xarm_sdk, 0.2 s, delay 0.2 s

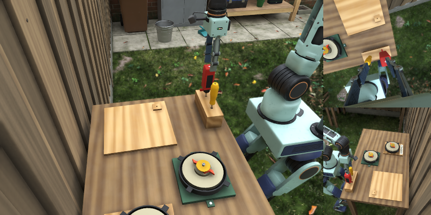R 283 -147 1127, 0 1 -100, -2 -100 -1, 62. Base. Camera 609 643 1603, -12 -75 -65, -99 17 -1
arm.set_servo_cartesian([282.9, -147.2, 1126.8, -179.2, 0.3, -1.2])
arm.set_gripper_position(380)
base.move(0.0, 0.0, 0.0)

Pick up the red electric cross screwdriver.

arm.set_servo_cartesian([272.9, -179.1, 1124.3, -179.8, 0.5, -1.3])
base.move(-0.2, -0.1, 0.0)
